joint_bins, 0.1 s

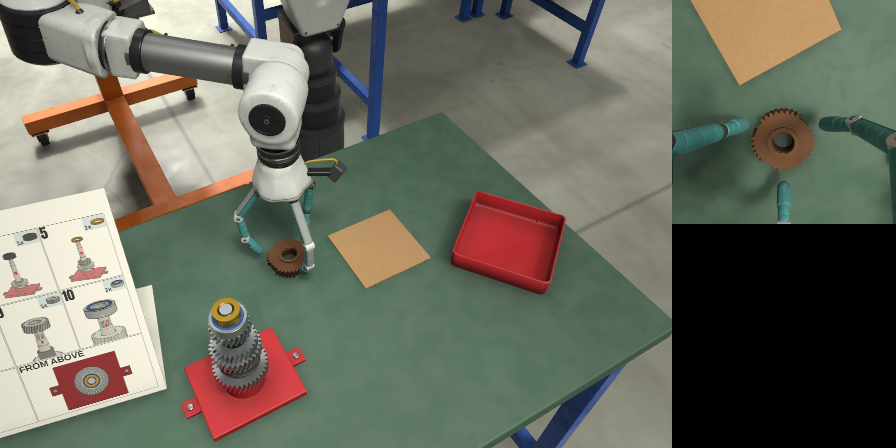R joints 108 63 -103 118 92 -85 110, 551 -306 36, 0 0 -100, 56 -83 0, 86, tips 0 -49 199, 43 25 199, -43 24 199. Torso joints 245. Base. Camera 1122 -508 765, -59 30 -75, 46 89 -1

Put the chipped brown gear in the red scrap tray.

127 128 128 128 127 129 128 117 128 129 128 126 127 128 130 127 128 128 128 128 128
